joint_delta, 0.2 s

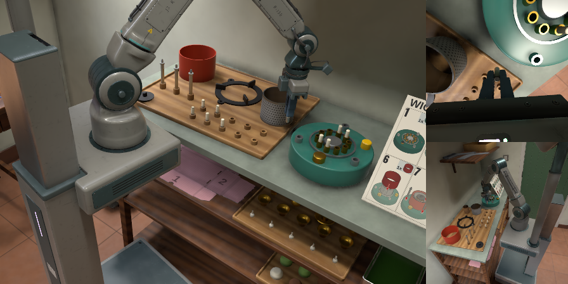R joints 20 33 -12 104 10 44 0, 500 -242 124, 0 1 -100, -60 -80 0, 9. Torso joints 585. Base. Camera -450 -823 786, 59 55 -59, 71 -71 4

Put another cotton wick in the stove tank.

R555542498396500560456497 B500500500
